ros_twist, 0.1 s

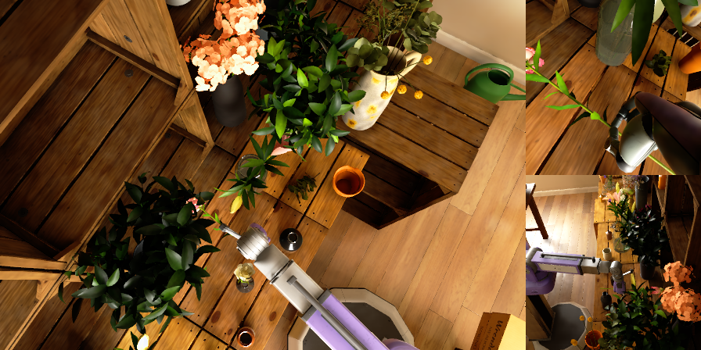R 641 -131 63, 17 49 -86, -7 -86 -51, 0, tips 18 41 103, 20 53 103, 7 33 70, -8 29 64, -17 31 56. Camera 531 -53 1344, 13 -23 -97, -86 -51 1

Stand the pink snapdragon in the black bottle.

twist: {linear: {x: -0.072, y: -0.012, z: 0.161}, angular: {x: 0.03, y: -0.10, z: 0.52}}
gripper: {position: 0.000}
thumb: {thumb_x: 0.000, thumb_y: 0.000, thumb_z: 0.000}
index: {index_x: 0.000, index_y: 0.000, index_z: 0.000}
middle: {middle_x: 0.000, middle_y: 0.000, middle_z: 0.000}
ring: {ring_x: 0.000, ring_y: 0.000, ring_z: 0.000}
little: {little_x: 0.000, little_y: 0.000, little_z: 0.000}
